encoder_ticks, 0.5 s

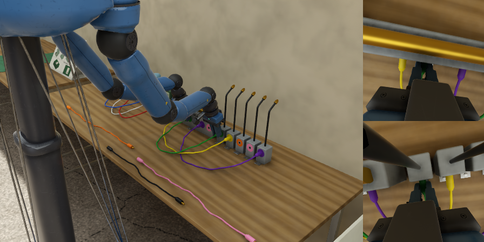R joints -16 30 60 -6 -70 17, 666 -65 60, 35 0 -94, 0 -100 0, 14. L joints -7 27 65 -3 -72 7, 667 157 62, 34 0 -94, 0 -100 0, 14. Torso joints 742. Base. Camera -424 -1090 822, 59 69 -43, 76 -65 0
1862,2387,2727,1982,1251,2244,14,1972,2353,2789,2018,1226,2131,14,742,0,0,2048

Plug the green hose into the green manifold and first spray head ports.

1862,2387,2729,1982,1249,2246,28,1972,2353,2785,2019,1227,2130,30,742,-2,0,2048
